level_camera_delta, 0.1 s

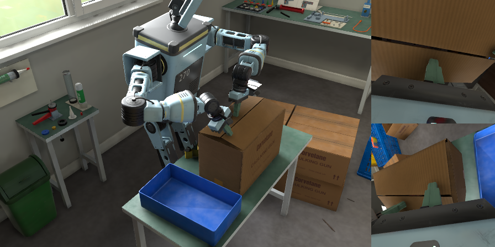R 163 962 1294, 45 87 17, -56 43 -71, 0. L 212 968 1454, -11 98 -16, -60 -19 -78, 0. Base. Camera 1293, -2 57 82, 100 3 0

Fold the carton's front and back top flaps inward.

R501452500500500501500 L499452500500500500500 B500500500
